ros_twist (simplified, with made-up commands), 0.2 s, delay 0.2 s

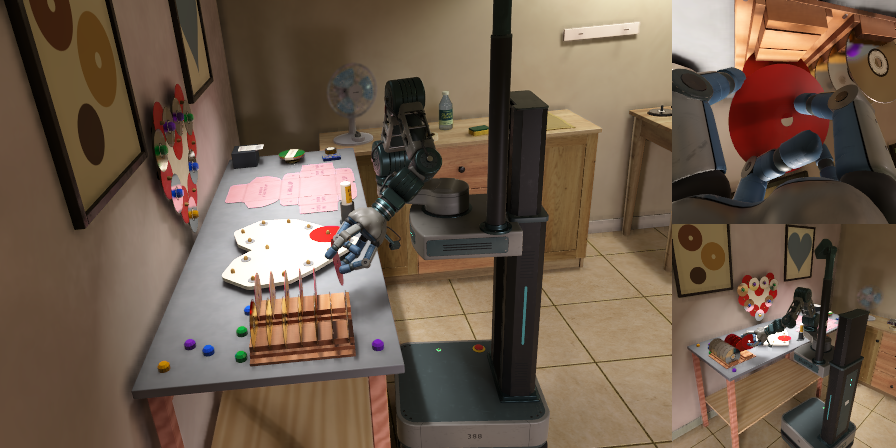R 378 409 127, 71 44 -56, 8 73 68, 113, tips 0 -66 157, 29 0 157, 0 66 158, 24 0 98. Base. Camera 241 1659 793, 9 -91 -41, -99 -6 -9

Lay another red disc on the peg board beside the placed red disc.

twist: {linear: {x: 0.039, y: -0.197, z: -0.004}, angular: {x: 0.62, y: 0.82, z: -0.51}}
gripper: {position: 0.099}
thumb: {thumb_x: 0.000, thumb_y: 0.000, thumb_z: 0.000}
index: {index_x: 0.000, index_y: 0.000, index_z: 0.000}
middle: {middle_x: 0.000, middle_y: 0.000, middle_z: 0.000}
ring: {ring_x: 0.000, ring_y: 0.000, ring_z: 0.000}
cmd_vel: {linear: {x: 0.000, y: 0.000}, angular: {z: 0.00}}
